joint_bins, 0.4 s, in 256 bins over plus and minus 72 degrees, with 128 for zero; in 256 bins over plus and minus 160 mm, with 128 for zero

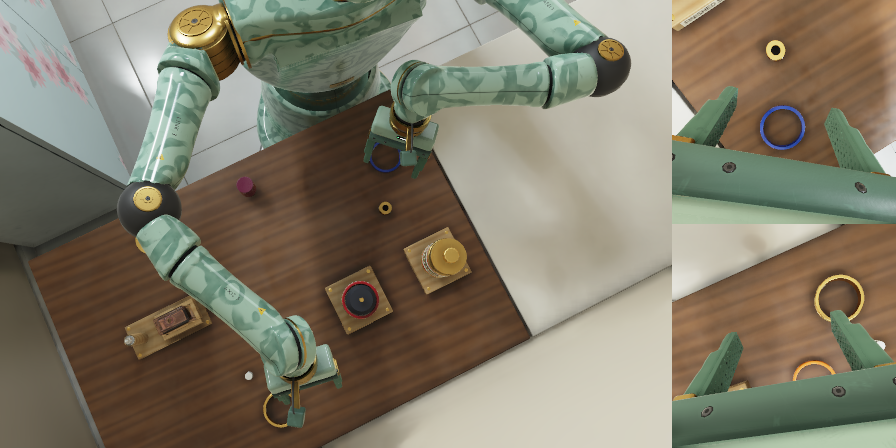R joints 126 36 -111 69 -110 75 18, 745 -287 920, 46 -3 -89, -7 -100 -1, 86. L joints 118 23 -86 132 -129 98 41, 410 5 908, 28 -24 -93, -64 -77 0, 86. Torso joints 167. Base. Camera 612 -190 1924, -13 5 -99, 36 93 0

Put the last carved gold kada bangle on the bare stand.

116 127 130 104 132 121 117 199 128 128 128 128 128 128 128 199 128 128 128 128
